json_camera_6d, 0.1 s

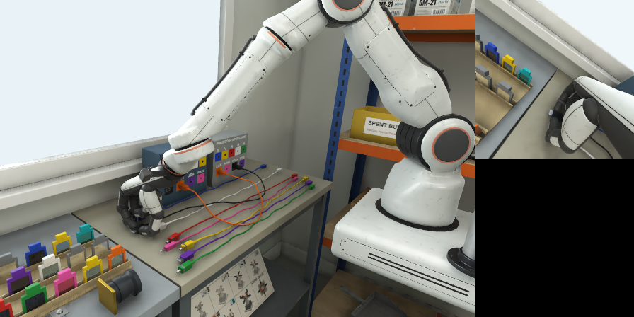R -250 188 794, -10 97 24, -83 -22 51, 4, tips 24 48 153, 25 85 155, 9 61 93, -14 58 83, -30 58 75. Base. Camera 427, 6 -95 -30
{"arm": {"position": [-0.250, 0.188, 0.794], "rotation": [-0.546, 0.145, -0.825, -0.831, -0.217, 0.512], "gripper": 0.004, "thumb": [0.024, 0.048, 0.153], "index": [0.025, 0.085, 0.155], "middle": [0.009, 0.061, 0.093], "ring": [-0.014, 0.058, 0.083], "little": [-0.030, 0.058, 0.075]}, "base": [0.000, 0.000, 0.000]}

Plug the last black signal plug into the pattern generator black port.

{"arm": {"position": [-0.257, 0.190, 0.785], "rotation": [-0.545, 0.146, -0.826, -0.832, -0.216, 0.511], "gripper": 0.000, "thumb": [0.024, 0.049, 0.153], "index": [0.025, 0.082, 0.155], "middle": [0.009, 0.062, 0.091], "ring": [-0.014, 0.059, 0.081], "little": [-0.030, 0.058, 0.073]}, "base": [0.000, 0.000, 0.000]}
